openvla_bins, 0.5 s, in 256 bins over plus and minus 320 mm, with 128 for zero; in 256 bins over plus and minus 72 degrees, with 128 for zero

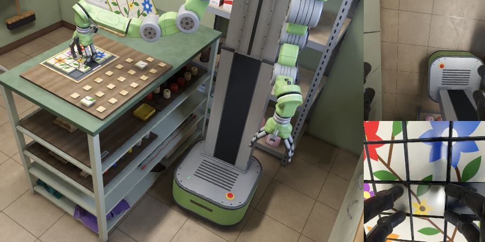R -479 -310 1798, -19 68 70, 82 51 -27, 50, tips 18 -33 146, 18 33 146, -18 33 146, -18 -33 146. L 341 107 1418, -8 75 66, -88 -36 30, 126, tips 18 74 147, 18 -74 147, -18 -74 147, -18 74 147. Base. Camera 1034, 8 -75 -66

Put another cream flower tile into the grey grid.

136 125 121 121 137 122 104 128 128 128 128 128 128 128 128 128 128 128 128 128 128 128 128 128 128 255 128 128 128 128 128 128 128 128 128 128 128 128 128 128 128
